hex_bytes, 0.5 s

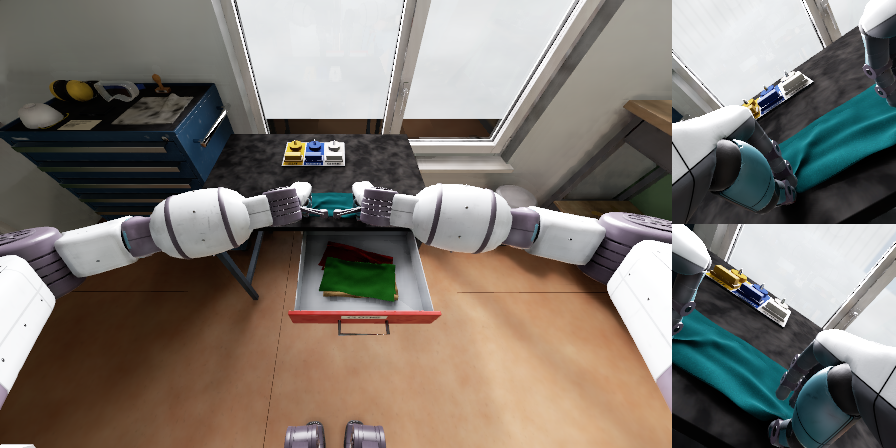R 80 586 518, 0 98 20, 0 -20 98, 27, tips 22 35 153, 30 82 154, 6 81 155. L -106 593 523, 0 98 20, 0 20 -98, 0, tips 22 -50 154, 30 -62 155, 6 -63 155. Base. Head 0 52. Camera 1419, 0 79 62, 100 0 0

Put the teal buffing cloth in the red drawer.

7F281477A89B8017FEB678007CA800800832800807835806800800800800800800FFF800800800800800800800800800800800800800800
